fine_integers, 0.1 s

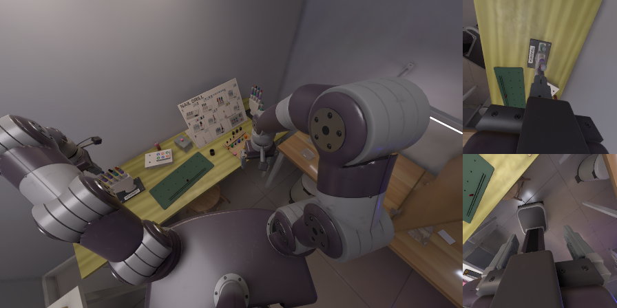R 317 -149 1115, 0 0 -100, 0 -100 0, 94. L 411 511 1042, 4 2 -100, 86 51 4, 1. Base. Camera 11 -8 1679, 54 -8 -84, -14 -99 0
31655,-14881,111507,31404,2,-32,9400,41126,51068,104210,15486,27084,558,134,0,0,0

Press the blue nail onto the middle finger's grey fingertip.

31665,-14883,111504,31415,1,-16,9400,41119,50997,104263,15492,27082,555,22,0,-2,-2
